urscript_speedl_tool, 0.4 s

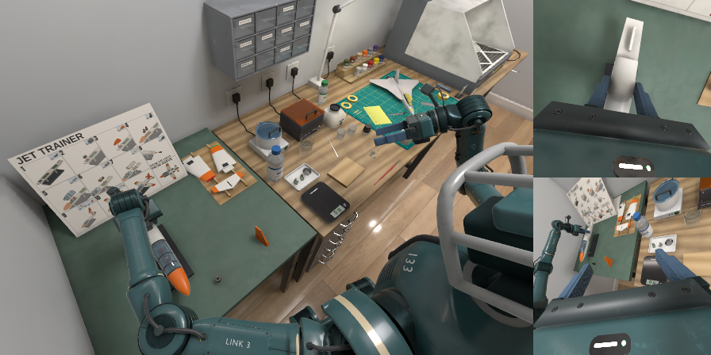R 329 473 528, -84 53 14, 41 43 81, 110. L -356 707 365, -20 95 23, 77 1 63, 42. Base. Camera 1582, 2 78 62, 100 -2 0

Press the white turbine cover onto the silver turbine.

speedl(in_tool([0.000, 0.000, 0.000, 0.00, 0.00, 0.00]), a=5) # right
rq_move(0) # right
speedl(in_tool([-0.002, 0.000, 0.006, 0.01, -0.01, 0.00]), a=5) # left
rq_move(113) # left
set_base([0.000, 0.000, 0.000])
